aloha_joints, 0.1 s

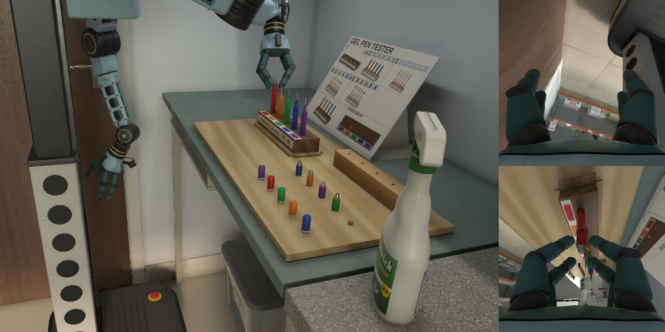R joints 65 -3 -75 59 50 -112 66, 490 -40 1063, -6 -41 -91, 99 -16 1, 20, tips 19 -18 131, 19 18 131, -19 17 131, -19 -17 131. L joints -12 21 -51 44 -147 48 -46, -20 284 642, -51 8 -86, 27 -93 -25, 112, tips 19 66 131, 19 -66 131, -19 -66 131, -19 66 131. Torso joints 899. Base. Camera 15 -1149 1323, 32 86 -40, 94 -32 5
[-0.218, 0.374, -0.884, 0.773, -2.567, 0.846, -0.799, 1.00, 0.019, 0.066, 0.131, 0.019, -0.066, 0.131, -0.019, -0.066, 0.131, -0.019, 0.066, 0.131, 1.134, -0.047, -1.309, 1.030, 0.870, -1.961, 1.149, 0.18, 0.019, -0.018, 0.131, 0.019, 0.018, 0.131, -0.019, 0.017, 0.131, -0.019, -0.017, 0.131, 0.899, 0.000, 0.000, 0.000]

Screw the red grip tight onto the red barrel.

[-0.219, 0.376, -0.884, 0.776, -2.567, 0.848, -0.798, 1.00, 0.019, 0.066, 0.131, 0.019, -0.066, 0.131, -0.019, -0.066, 0.131, -0.019, 0.066, 0.131, 1.160, 0.098, -1.447, 1.345, 0.828, -1.847, 0.718, 0.18, 0.019, -0.018, 0.131, 0.019, 0.019, 0.131, -0.019, 0.017, 0.131, -0.019, -0.017, 0.131, 0.898, 0.000, 0.000, 0.000]
